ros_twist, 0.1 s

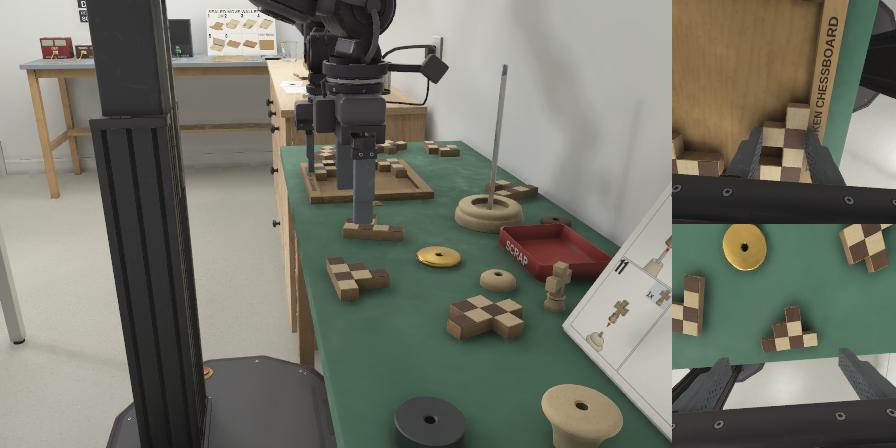R 184 -342 112, 0 0 -100, 0 -100 0, 110. L 205 85 28, -1 0 -100, -100 1 1, 42. Base. Camera 73 -962 325, 13 92 -37, 99 -14 0

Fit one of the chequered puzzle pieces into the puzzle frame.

right_twist: {linear: {x: 0.000, y: 0.000, z: 0.000}, angular: {x: 0.00, y: 0.00, z: 0.00}}
right_gripper: {position: 0.110}
left_twist: {linear: {x: -0.001, y: -0.001, z: 0.004}, angular: {x: 0.00, y: 0.00, z: 0.00}}
left_gripper: {position: 0.057}
cmd_vel: {linear: {x: 0.000, y: 0.000}, angular: {z: 0.00}}
